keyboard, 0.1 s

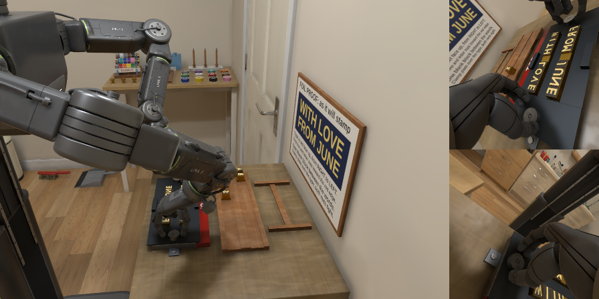R -120 518 568, -3 100 2, -100 -4 6, 32, tips 13 17 105, 20 61 105, 5 61 106, -8 34 56, -18 33 50. L -139 516 800, 3 100 -3, -86 4 50, 31, tips 12 -17 104, 20 -61 105, 5 -61 105, -8 -34 55, -18 -33 50. Base. Camera 555, 0 47 88, 100 0 0

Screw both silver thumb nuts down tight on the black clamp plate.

R> q2 x1 L> q2 x1
